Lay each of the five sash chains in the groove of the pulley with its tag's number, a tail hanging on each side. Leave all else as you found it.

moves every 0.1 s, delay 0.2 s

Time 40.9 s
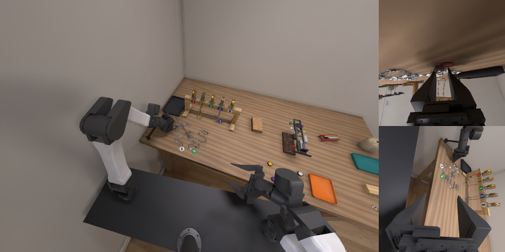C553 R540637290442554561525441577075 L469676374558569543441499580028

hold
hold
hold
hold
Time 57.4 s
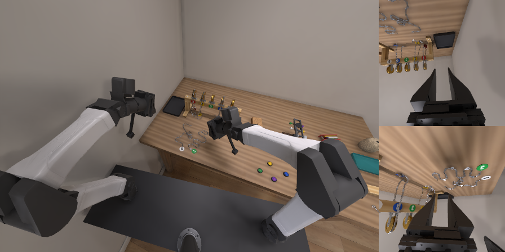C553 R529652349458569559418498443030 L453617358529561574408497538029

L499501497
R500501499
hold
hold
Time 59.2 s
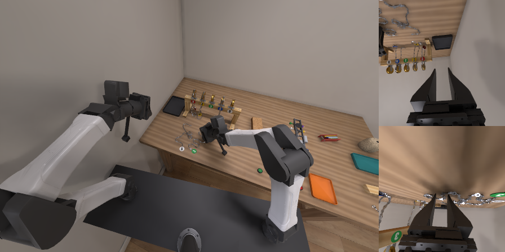C553 R521674356456569558420499440027 L450617355528561574407497537029

hold
hold
hold
hold
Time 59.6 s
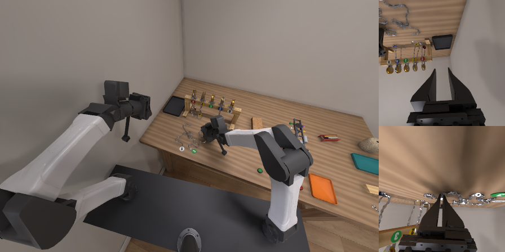C553 R521674356456569558420499440006 L450617355528561574407497537029

hold
R500495500
R500485500501500500500
R501470500501500501500
R501457501
R501443500501500501500
R501434500502501502500
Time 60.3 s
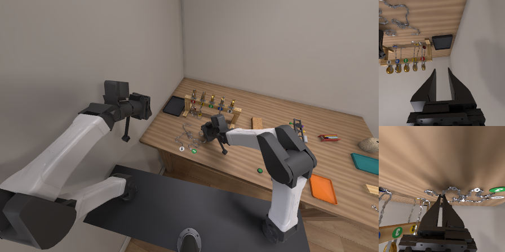C553 R521667356456568558420499440006 L450617355528561574407497537029

R501428499503503502500
R500427499503505503500
R501427499504507503500
R499427500505509504500
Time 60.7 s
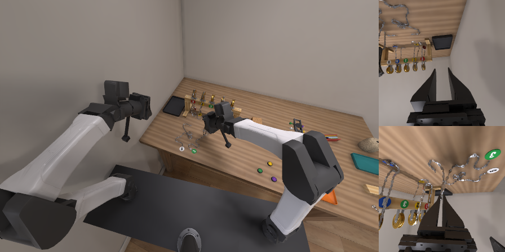C553 R521646356455566560419499441006 L450617355528561574407497537029

R498426500505510504500
R498426501506511504500
R500426507510513505500
R502427515514516507500
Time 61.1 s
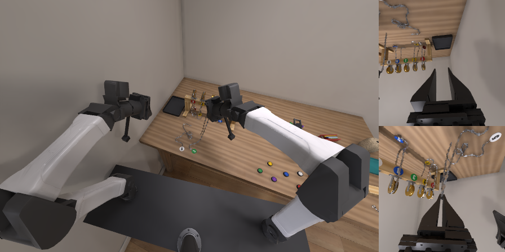C553 R521620357459560568414499450006 L450617355528561574407497537029

R505435525519517508500
R507444534522518508500
R507458538524518507500
R507468539523516506500
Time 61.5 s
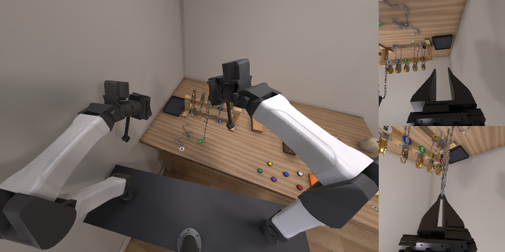C553 R522592363471542586405499469006 L450617355528561574407497537029

R506476536521514505500
R505481532519511503500
R505485526516510502500
R504487521513508501500
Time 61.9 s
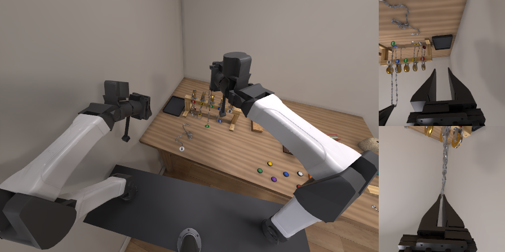C553 R524582375486518597401498486006 L450617355528561574407497537029

R504490516510506501500
R502492512508504500500
R501493507
hold
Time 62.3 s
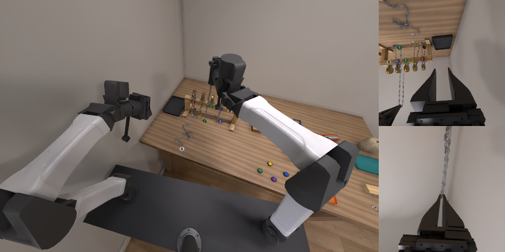C553 R526578384496502600400498496006 L450617355528561574407497537029

hold
hold
hold
hold
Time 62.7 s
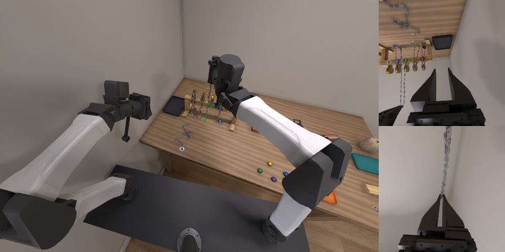C553 R526577385498499600400498498006 L450617355528561574407497537029

hold
hold
hold
hold
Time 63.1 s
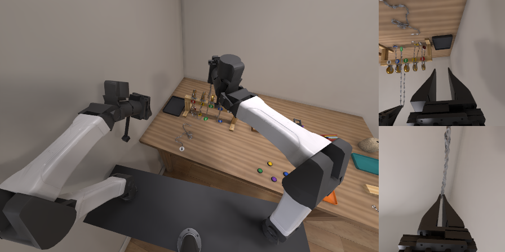C553 R526577385498499600400498498006 L450617355528561574407497537029

hold
hold
hold
hold
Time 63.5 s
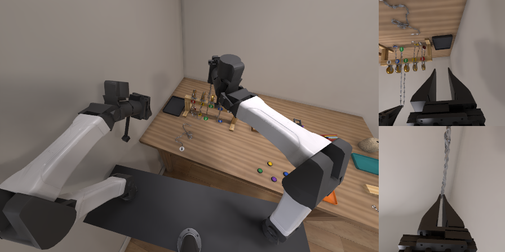C553 R526577385498499600400498498006 L450617355528561574407497537029

hold
hold
hold
hold
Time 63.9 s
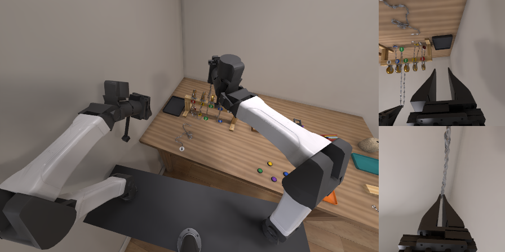C553 R526577385498499600400498498006 L450617355528561574407497537029

hold
hold
hold
R501497502
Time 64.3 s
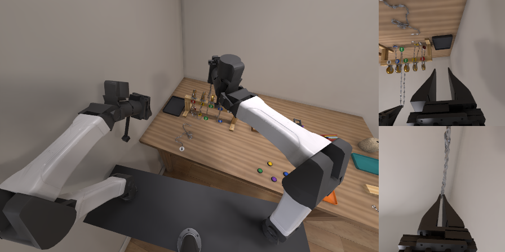C553 R526577385498499600400498498006 L450617355528561574407497537029

R505496506
R510495511
R515495520503501500500
R517497527503500500500
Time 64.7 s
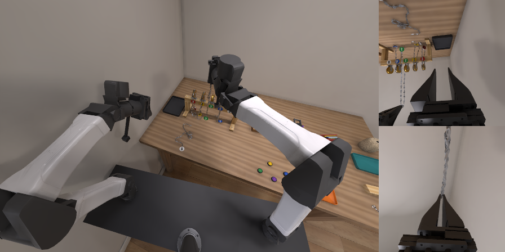C553 R527577386498498600400498498006 L450617355528561574407497537029

R517498534503500500500
R516498537504500500500
R515501538503500500500
R514508536501500500500
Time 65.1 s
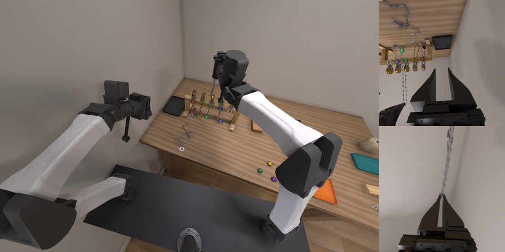C553 R532576395499496600400498499006 L450617355528561574407497537029

R510526526495500500500
R505545514488500500500
R502557505484500500500
R501560502484499500500
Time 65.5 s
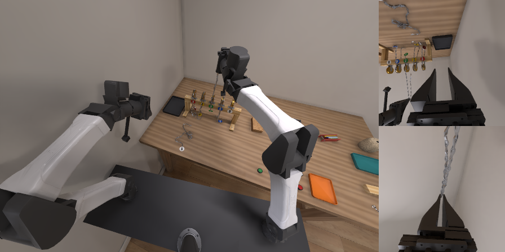C553 R537579407499495600400498499006 L450617355528561574407497537029

R501558503485499500500
R502554505486500500500
R504549508488500500500
R505542510491500500500
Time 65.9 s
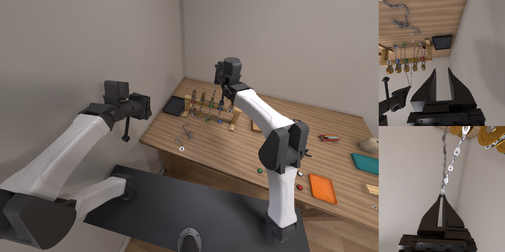C553 R538600409498515599400498499006 L450617355528561574407497537029

R505533509493500501500
R504524507495500501500
R502513504
hold
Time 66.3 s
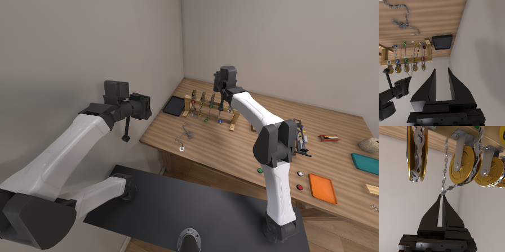C553 R540617412499528596400498499006 L450617355528561574407497537029

hold
hold
hold
hold
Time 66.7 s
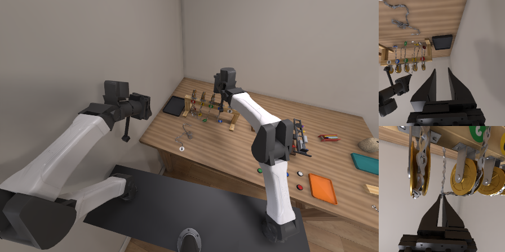C553 R540619413499530596400498499006 L450617355528561574407497537029

hold
hold
hold
hold
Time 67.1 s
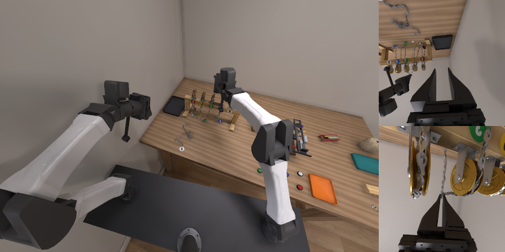C553 R540619413499530596400498499006 L450617355528561574407497537029

R500502500500500500522
hold
hold
R500500501
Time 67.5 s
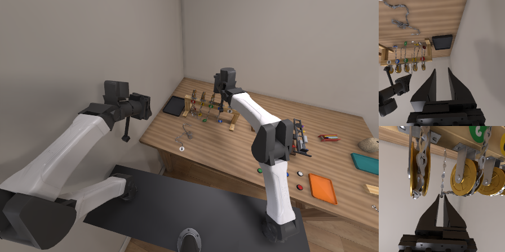C553 R541620413499530596400498499022 L450617355528561574407497537029

R500499500
R500496494
R500492485499500500500
R501485473498500500500
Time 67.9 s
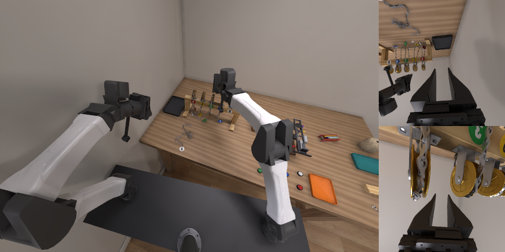C553 R540620412499530595400498499028 L450617355528561574407497537029

R501479461498500501500
R500482449496500501500
R500488440495501500500
R499499434492501500500
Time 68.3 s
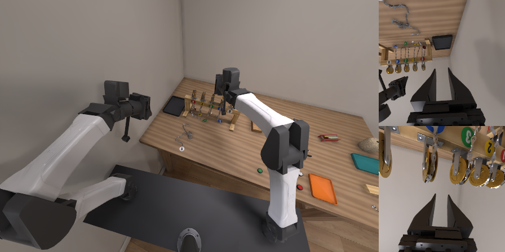C553 R541615401498533594400498498028 L450617355528561574407497537029

R495510431490501500500
R482522439488501500500
R467531449488501500500
R453536462489501500500
